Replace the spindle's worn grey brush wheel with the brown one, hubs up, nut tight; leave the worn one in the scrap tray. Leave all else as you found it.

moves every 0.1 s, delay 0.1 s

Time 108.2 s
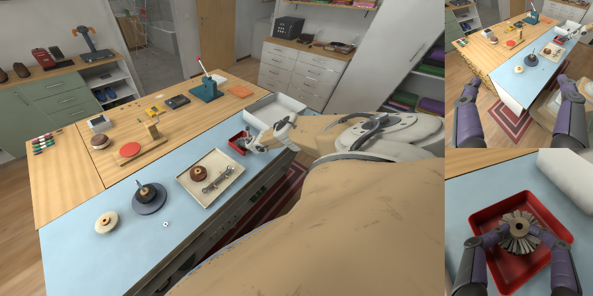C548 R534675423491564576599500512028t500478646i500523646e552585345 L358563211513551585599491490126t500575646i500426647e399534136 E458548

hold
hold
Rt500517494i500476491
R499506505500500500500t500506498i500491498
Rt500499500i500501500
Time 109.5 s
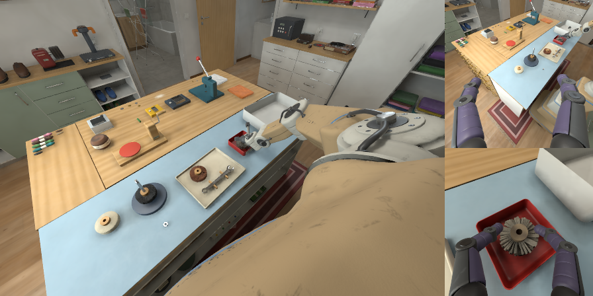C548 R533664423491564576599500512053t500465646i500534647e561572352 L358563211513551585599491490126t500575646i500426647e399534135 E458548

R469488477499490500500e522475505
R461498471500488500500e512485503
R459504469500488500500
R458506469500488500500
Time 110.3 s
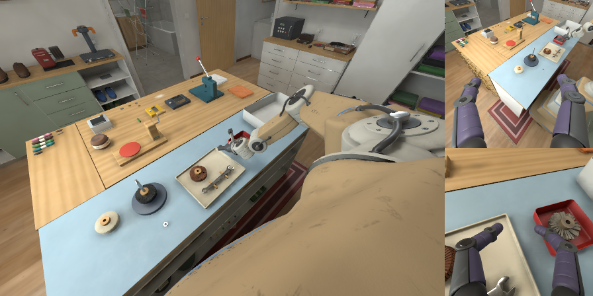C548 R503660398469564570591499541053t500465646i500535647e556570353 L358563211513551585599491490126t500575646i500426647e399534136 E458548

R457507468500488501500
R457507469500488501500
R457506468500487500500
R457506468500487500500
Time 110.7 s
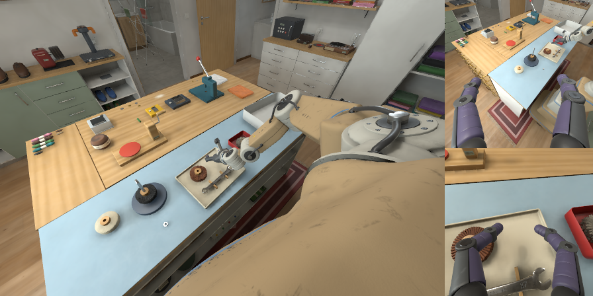C548 R484662381456564563582499558053t500465646i500535647e547573352 L358563211513551585599491490126t500575646i500426647e399534136 E458548

R460506470500489500500
R466505476500491501500
R474504483500493501500
R485504492499495500500
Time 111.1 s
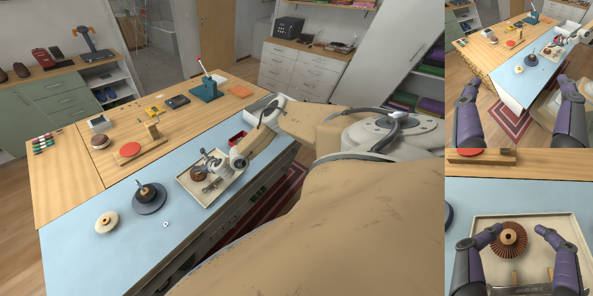C548 R471663371449564557574500567053t500465646i500535647e540576351 L358563211513551585599491490126t500575646i500426647e400534136 E458548

hold
hold
R498502503
hold
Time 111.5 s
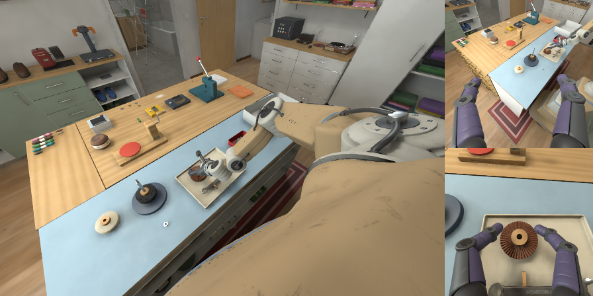C548 R469663369448565555572500569053t500465646i500535647e539576351 L359562211513551585599492490126t500575646i500426647e399534136 E458548

hold
hold
R497502503
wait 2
R497502502
hold
R499507502
R501516501501500501500
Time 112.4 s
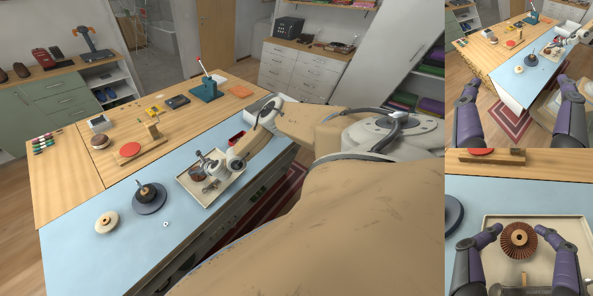C548 R469663369448565555573500569053t500465646i500535647e539576350 L359563211513551585599491490126t500575646i500426647e399534136 E458548

R502522501
R500522501
R499520502
R498518502
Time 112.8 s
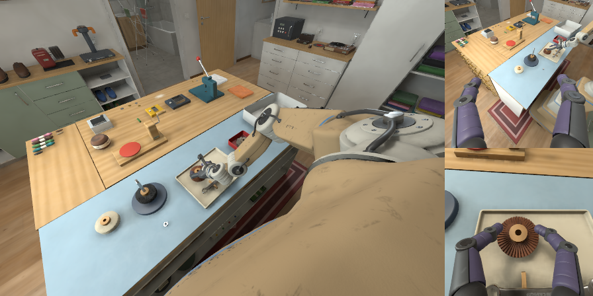C548 R470671369447564556573500568053t500465646i500535647e537581347 L359563211513551585599491490126t500575646i500426647e399534136 E458548

R498514502
R498509502
hold
hold
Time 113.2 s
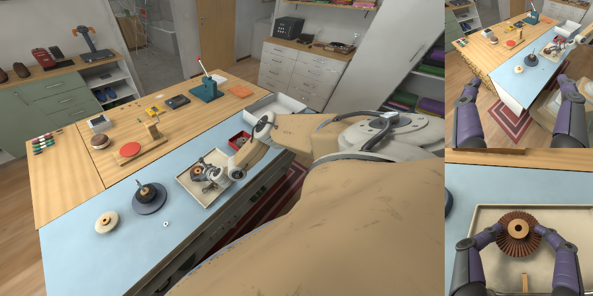C548 R471674369447564556573500569053t500465646i500535647e536583345 L359563211513551585599491490126t500575646i500426647e399534136 E458548

hold
Rt500505500i500495500
hold
Rt500505500i500495500
Rt500505500i500495500
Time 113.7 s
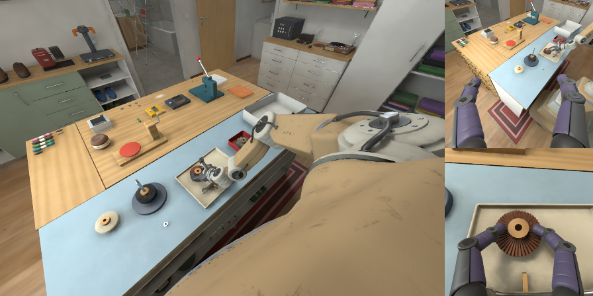C548 R471674369447564556573500569044t500470646i500530647e536583345 L359563211513551585599491490126t500575646i500426647e399534136 E458548

Rt500505500i500495500
Rt500505500i500495500
Rt500505500i500495500
Rt500505500i500495500
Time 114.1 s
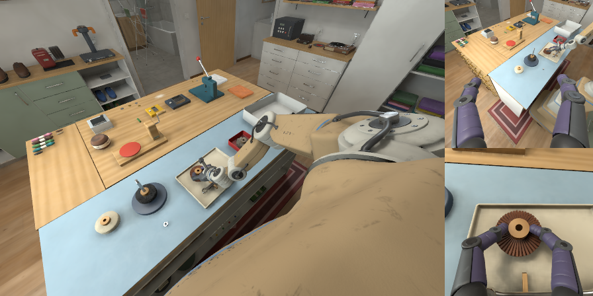C548 R471674369447564556573500569033t500475646i500525647e536583345 L359563211513551585599491490126t500575646i500426647e399534136 E458548

Rt500504499i500494498
Rt500512496i500481494
Rt500519492i500471487
Rt500521491i500468486
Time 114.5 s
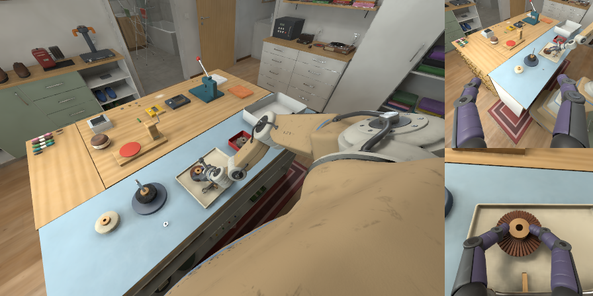C548 R471674369447564556573500569029t500477646i500523646e536583345 L359563211513551585599491490126t500575646i500426647e399534136 E458548

Rt500522491i500468486
hold
R497496502
R497484502t500521492
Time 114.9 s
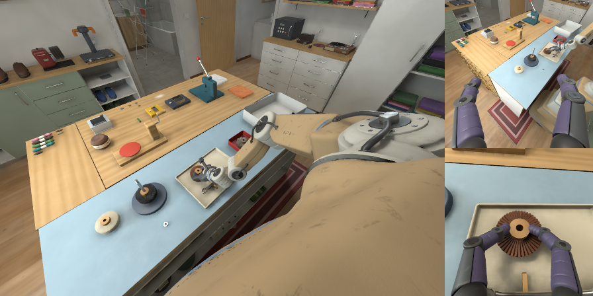C548 R471673369447564556573500569029t500478645i500523646e536583346 L359563211513551585599491490126t500575646i500426647e399534136 E458548

R497474503
R498468503
R497466503
R497466503
